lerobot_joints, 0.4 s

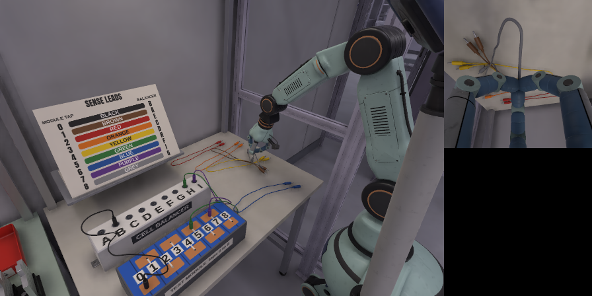R joints 4 13 115 1 28 -53, 476 -35 175, 27 -2 -96, 65 74 17, 0, tips 0 -7 134, 7 4 135, -7 4 134. Torso joints 279. Base. Camera -48 664 742, 60 -59 -54, -68 -73 3
{"j1.pos": 4.0, "j2.pos": 13.2, "j3.pos": 115.5, "j4.pos": 0.9, "j5.pos": 28.1, "j6.pos": -52.5, "grip.pos": 0, "thumb_x.pos": 0.0, "thumb_y.pos": -6.6, "thumb_z.pos": 134.5, "index_x.pos": 7.3, "index_y.pos": 4.4, "index_z.pos": 134.6, "middle_x.pos": -7.0, "middle_y.pos": 4.0, "middle_z.pos": 134.3, "t1.pos": 278.9, "forward.pos": 0.0, "left.pos": 0.0, "turn_left.pos": 0.0}

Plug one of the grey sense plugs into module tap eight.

{"j1.pos": 4.0, "j2.pos": -0.8, "j3.pos": 116.2, "j4.pos": 0.1, "j5.pos": 28.4, "j6.pos": -51.9, "grip.pos": 0, "thumb_x.pos": 0.0, "thumb_y.pos": 1.4, "thumb_z.pos": 128.7, "index_x.pos": -3.2, "index_y.pos": -2.0, "index_z.pos": 126.6, "middle_x.pos": 2.8, "middle_y.pos": -1.7, "middle_z.pos": 126.7, "t1.pos": 278.9, "forward.pos": 0.0, "left.pos": 0.0, "turn_left.pos": 0.0}
